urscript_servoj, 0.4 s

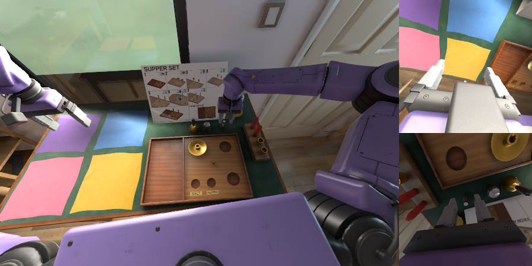R joints 121 42 51 107 86 81 -140, 487 -186 127, 0 1 -100, 18 98 0, 40. L joints 86 77 116 108 39 145 154, 441 387 265, 0 0 -100, 0 -100 0, 94. Torso joints 708. Base. Head -8 58. Camera 118 -9 630, 53 -7 -85, -14 -99 0
servoj([2.1198, 0.7345, 0.8938, 1.8626, 1.4950, 1.4179, -2.4439]) # right
rq_move(147) # right
servoj([1.4946, 1.3521, 2.0288, 1.8811, 0.6754, 2.5231, 2.6853]) # left
rq_move(0) # left
set_torso([0.708])
set_base([0.000, 0.000, 0.0000])
set_head([-0.1385, 1.0115])

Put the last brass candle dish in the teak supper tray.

servoj([2.0631, 0.7384, 0.8518, 1.5705, 1.5319, 1.4472, -2.6928]) # right
servoj([1.4950, 1.3511, 2.0278, 1.8800, 0.6739, 2.5238, 2.6844]) # left
set_base([0.000, 0.000, 0.0001])
